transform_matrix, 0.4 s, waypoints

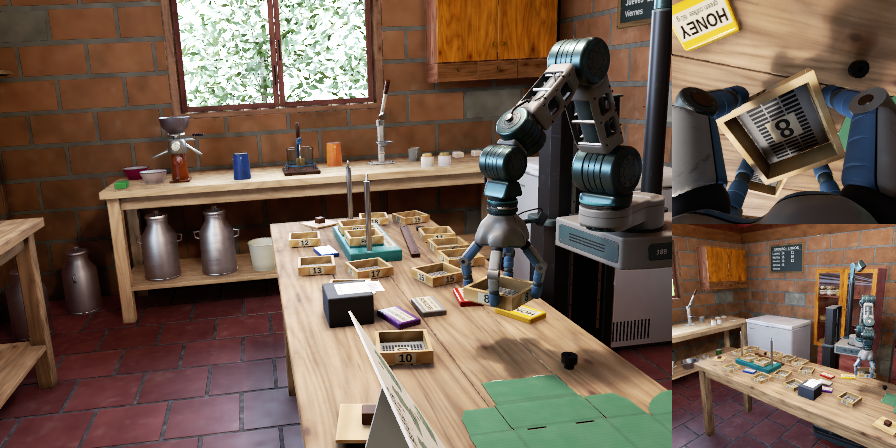R 225 -467 135, 0 0 -100, 74 -67 0, 115, tips 0 -67 157, 68 0 158, 0 67 158, -66 0 158. Base. Camera 1300 -1111 567, -94 26 -22, 27 96 -5
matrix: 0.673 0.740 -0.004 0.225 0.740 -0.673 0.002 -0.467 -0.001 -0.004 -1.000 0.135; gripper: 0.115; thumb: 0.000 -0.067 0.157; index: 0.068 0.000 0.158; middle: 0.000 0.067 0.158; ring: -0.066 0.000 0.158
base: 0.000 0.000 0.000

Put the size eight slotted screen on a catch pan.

matrix: 0.673 0.740 -0.002 0.223 0.740 -0.673 0.002 -0.468 0.000 -0.003 -1.000 0.136; gripper: 0.100; thumb: 0.000 -0.051 0.157; index: 0.043 0.000 0.157; middle: 0.000 0.043 0.157; ring: -0.042 0.000 0.156
base: -0.076 0.003 -0.090
